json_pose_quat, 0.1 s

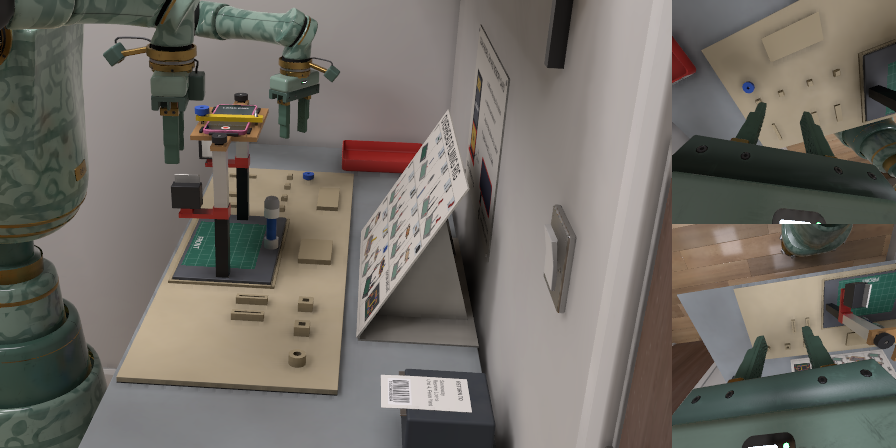R 379 -268 300, 0 1 -100, -9 100 1, 50. L 504 336 150, 0 0 -100, -56 -83 0, 49. Base. Camera 656 -1549 741, -3 92 -39, 100 5 4
{"right": {"position": [0.379, -0.268, 0.300], "rotation": [0.001, 0.046, -0.999, -0.003], "gripper": 0.050}, "left": {"position": [0.504, 0.336, 0.150], "rotation": [0.001, -0.956, 0.294, 0.002], "gripper": 0.049}, "base": [0.000, 0.000, 0.000]}

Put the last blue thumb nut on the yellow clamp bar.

{"right": {"position": [0.379, -0.269, 0.300]}, "left": {"position": [0.516, 0.365, 0.111], "rotation": [0.002, -0.977, 0.214, -0.002]}}
